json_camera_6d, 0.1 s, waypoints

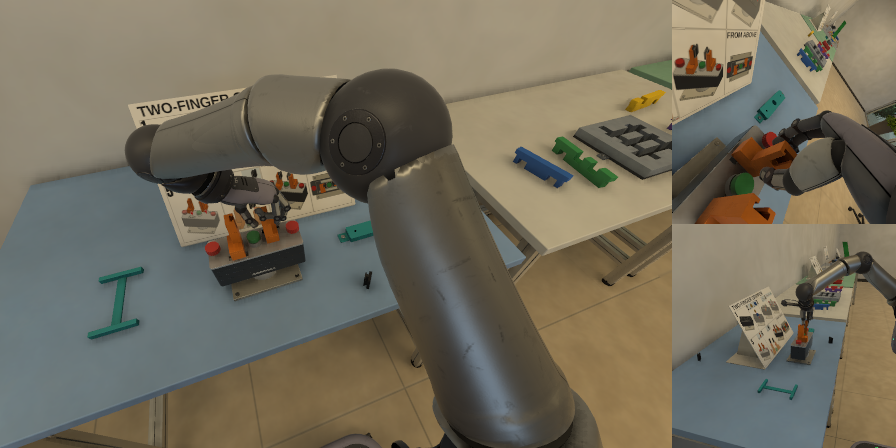R -126 -9 524, 2 64 76, 94 -28 21, 26, tips 13 20 104, 20 59 105, 5 58 105, -8 34 55. Base. Head -20 49. Camera 538, 0 -66 -75
{"arm": {"position": [-0.126, -0.009, 0.524], "rotation": [-0.352, -0.711, 0.609, 0.936, -0.283, 0.210], "gripper": 0.026, "thumb": [0.013, 0.020, 0.104], "index": [0.020, 0.059, 0.105], "middle": [0.005, 0.058, 0.105], "ring": [-0.008, 0.034, 0.055]}, "base": [0.000, 0.000, 0.000], "head": [-0.350, 0.850]}

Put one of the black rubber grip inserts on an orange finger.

{"arm": {"position": [-0.125, -0.033, 0.496], "rotation": [-0.353, -0.719, 0.599, 0.935, -0.284, 0.211], "gripper": 0.025, "thumb": [0.013, 0.021, 0.105], "index": [0.020, 0.059, 0.105], "middle": [0.005, 0.058, 0.105], "ring": [-0.008, 0.034, 0.055]}, "base": [0.000, 0.000, 0.000], "head": [-0.343, 0.847]}
